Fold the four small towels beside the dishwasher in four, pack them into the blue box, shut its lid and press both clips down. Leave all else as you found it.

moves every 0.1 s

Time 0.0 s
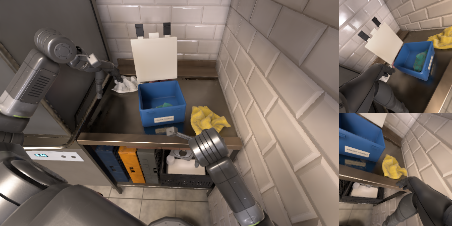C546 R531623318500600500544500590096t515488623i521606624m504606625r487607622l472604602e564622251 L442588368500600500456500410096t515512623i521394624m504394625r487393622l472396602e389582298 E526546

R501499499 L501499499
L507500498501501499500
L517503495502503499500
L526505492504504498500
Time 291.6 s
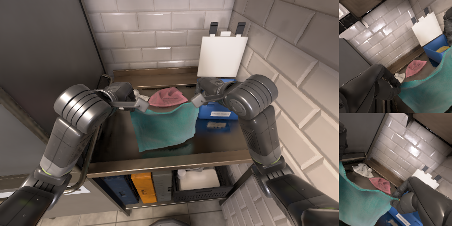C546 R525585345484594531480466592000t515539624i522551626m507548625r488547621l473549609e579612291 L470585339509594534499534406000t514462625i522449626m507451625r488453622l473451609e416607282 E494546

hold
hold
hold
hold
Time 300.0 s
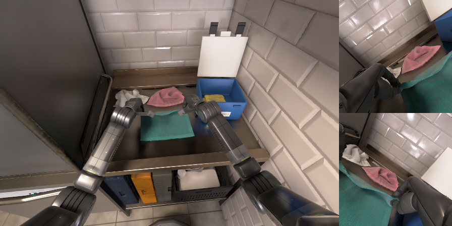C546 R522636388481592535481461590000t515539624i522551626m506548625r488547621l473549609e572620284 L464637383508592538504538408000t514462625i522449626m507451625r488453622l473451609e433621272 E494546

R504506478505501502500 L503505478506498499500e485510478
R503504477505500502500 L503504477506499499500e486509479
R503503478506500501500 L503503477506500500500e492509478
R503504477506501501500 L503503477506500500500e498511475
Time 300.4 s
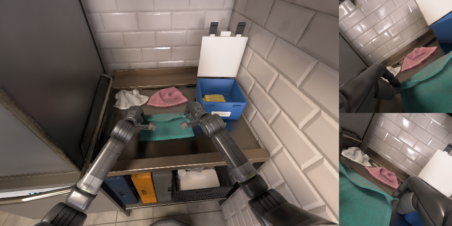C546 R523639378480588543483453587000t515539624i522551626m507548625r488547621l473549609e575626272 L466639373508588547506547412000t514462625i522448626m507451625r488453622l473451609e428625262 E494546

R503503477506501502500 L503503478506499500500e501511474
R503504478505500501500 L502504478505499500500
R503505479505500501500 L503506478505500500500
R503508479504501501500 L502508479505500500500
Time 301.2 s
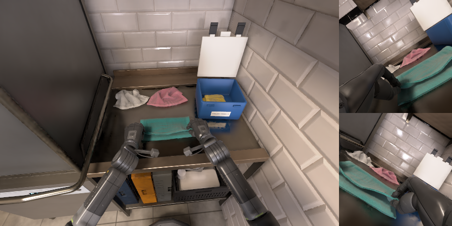C546 R526645361477581554486443581000t515539624i522551626m507548626r488547621l473549609e576632249 L468646357507581558507558419000t514462625i522448626m507451625r488453622l473451609e427632242 E494546

R501505491502500500500 L501505491501500500500
R500502496 L501503496501500500500
L500501499
L499500500
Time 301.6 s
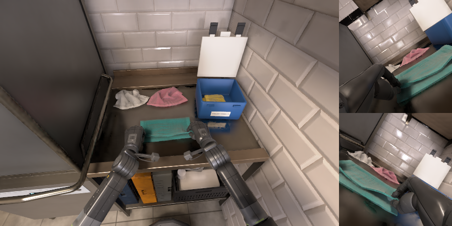C546 R526646360477580555486442580000t515539624i522551626m507548626r488547621l473549609e576633245 L468647355507580559507559419000t514462625i522448626m507451625r488453622l473451609e428633238 E494546

hold
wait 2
L500500501
R500500501
hold
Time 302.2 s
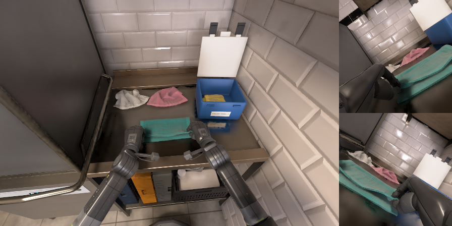C546 R526646360477581555486442580000t515539624i522551626m507548626r488547621l473549609e576632246 L468647355507580559507558419000t514462625i522448626m507451625r488453622l473451609e428633239 E494546

hold
R500499500
hold
R500498500t504532484i497481491m498491495r499501500l499501500 Lt505465482i497521490m498508495r500499500l499498500
Rt502517492i499496498m498500497r499508501l498507500 L500498500t503481492i499508497m497500498r499493500l499493500
R500497500t500498499i499508500m499510499r499516502l498513501 Lt501500498i499494499m497490500r500486500l499486500
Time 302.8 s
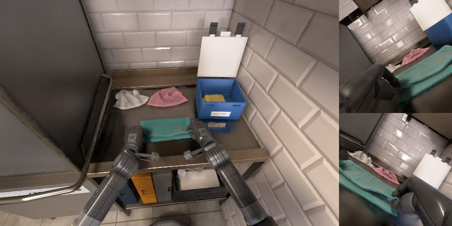C546 R526646360477580555486442580000t515540624i522552626m503549624r487551622l472553609e576632246 L468646355507580559507559419000t514462625i522447626m506449625r487449622l472447609e428633239 E494546

R500497500t500491500i499512499m501513500r500512500l500514501 L499497500t501508499i499488500m498487500r500488500l500485500
Rt500488501i499512499m501515501r501508499l501508500 Lt501510500i499485500m499487501r501492499
Rr501504499l501505499 Li499490499r500494500
Rt500497500i500502500m500504500 Lt500503500i500498499m500498500r500496500
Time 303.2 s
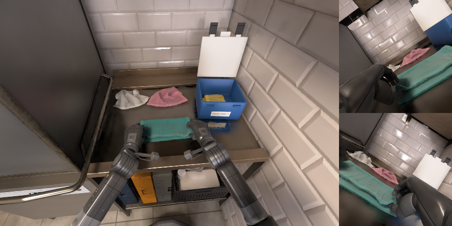C546 R526645360477580555486442580021t515529624i521565625m504565625r488563622l472564609e576632246 L468646355507580559507558419021t515470624i521434625m504435626r488438622l472435609e428633239 E494546

Rr500502500 Li500503499
Rt500501500m500498500 Lt500499500
hold
hold
R506496499 L493496498
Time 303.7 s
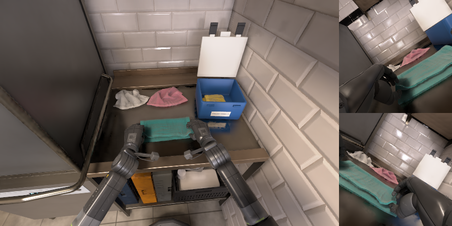C546 R526645360477580555486442580019t515530624i521564625m504563625r488564622l472566609e576632246 L468646355507580559507559419018t515470624i521437625m504436625r488436622l472434609e428633239 E494546

R513491499 L485491495
R512486500498500499500 L481485493
R507481502497499497500 L480480492
R499478505495497496500 L482477493
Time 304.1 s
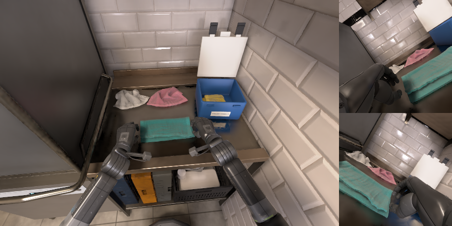C546 R530640360479582553485444581018t515530624i521564625m504563625r488564622l472566609e582630248 L460640353507580559507559419018t515470624i521437625m504436625r488436622l472434609e420631237 E494546

R491478506494496495500 L485475493
R484482506493494494500 L489475494500500501500e482493503
R479486505493491494500 L491478494500500502500e484493504
R477491504493488494500 L493482495500500503500
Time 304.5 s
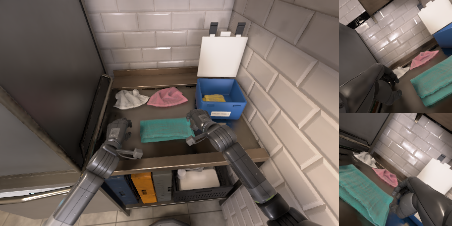C546 R524632362481589543472454584018t515530624i521564625m504563625r488564622l472566609e585626262 L455630349506581559506559419018t515470624i521437625m504436625r488436622l472434609e412628238 E494546

R475495504492487494500 L494483495500500503500
R474496504492487495500 L495483495500500503500
R473495504493488495500 L495484495500500503500
R473495503493488495500 L495484495500500503500
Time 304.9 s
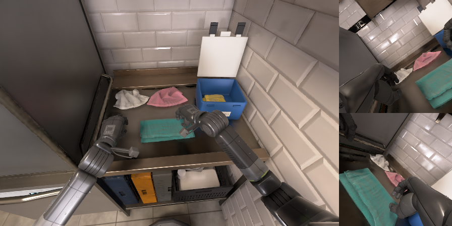C546 R513631363483594529453467582018t515530624i521564625m504563625r488564622l472566609e584621277 L453623347502581559504559419018t515470624i521437625m504436625r488436622l472434609e409626239 E494546

R473495503493487495500 L495484494500500503500
R474497503493487494500 L495484495
R475498503494487494500 L495485495500500502500
R476499502495487495500 L495486496
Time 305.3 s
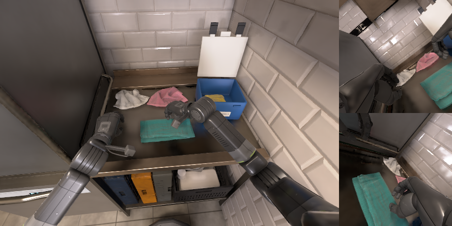C546 R502630364487598515435480573018t515530624i521564625m504563625r488564622l472566609e577614289 L450616345499581559502559419018t515470624i521437625m504436625r488436622l472434609e406624240 E494546

R478500501496486495500 L495486496501500501500
R479501500497486495500 L495487496
R480501500497486495500 L496487496501500500500
R480501500497486495500 L496487497
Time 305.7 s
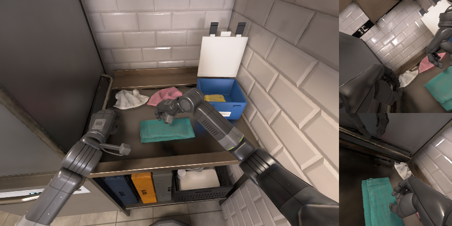C546 R492631364493599508420490558018t515530624i521564625m504563625r488564622l472566609e570609298 L448611344499580560501560420018t515470624i521437625m504436625r488436622l472434609e404622241 E494546

R480501501497486495500 L496487497501500500500
R479502501497486494500 L496487497e492494503
R480502500497486494500 L496487497501500500500
R479502500496486495500 L496487496
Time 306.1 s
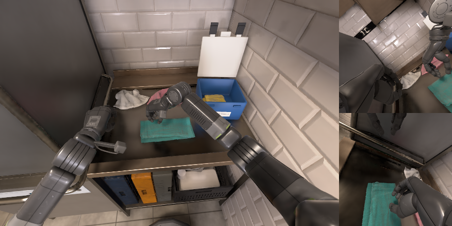C546 R483632365501600502408500540018t515530624i521564625m504563625r488564622l472566609e561602305 L446605343499579561501561421018t515470624i521437625m504436625r488436622l472434609e401620242 E494546

R481501500496487495500 L496487496
R485500500498490496500 L497490497501500500500
R491500499499494498500 L499493498
R496499498500497499500 L501496498
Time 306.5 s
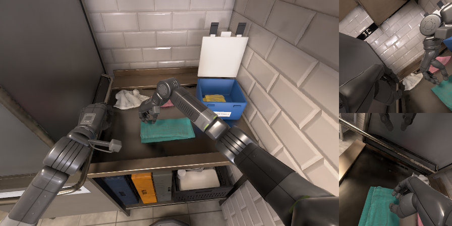C546 R477633365507600498403507525018t515530624i521564625m504563625r488564622l472566609e552596308 L445602342499579562501562421018t515470624i521437625m504436625r488436622l472434609e399619243 E494546

hold
hold
hold
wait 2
R502499499
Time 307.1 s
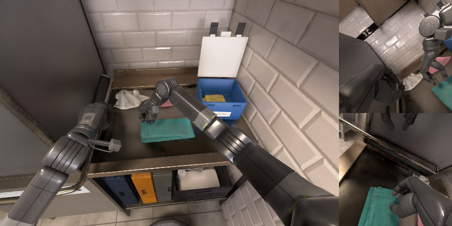C546 R476633365507600498403507524018t515530624i521564625m504563625r488564622l472566609e551596309 L445601342499579562501562421018t515470624i521437625m504436625r488436622l472434609e399619243 E494546

L502498498
hold
hold
hold
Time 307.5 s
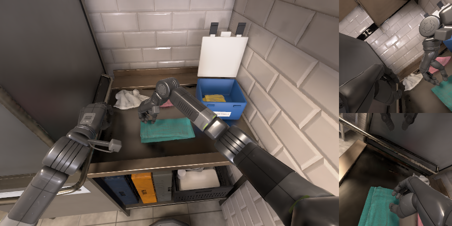C546 R477633365507600498403507524018t515530624i521564625m504563625r488564622l472566609e551596309 L445601341499579562501562421018t515470624i521437625m504436625r488436622l472434609e399619243 E494546

R498502499500497499500t500494500i500506500m500507500r500507500l500507500
R495506499500494498500t500489500i500511500m500511500r500510500l500511500
R492509499499492498500r500510500
R491511500499491497500
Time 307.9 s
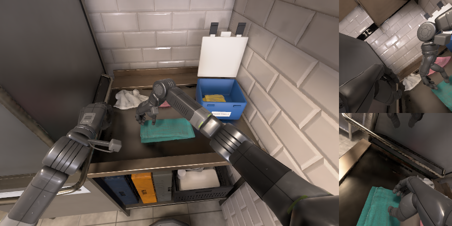C546 R474637365510599498402510515038t515520624i521574625m504573625r488574622l472576609e547595309 L445601342499579562501562421018t515470624i521437625m504436625r488436622l472434609e399619243 E494546

R490512499500490497500e482487505
R490513499500490497500e484484505
R492513500500491497500e483484505
R493513499500492498500e482487502
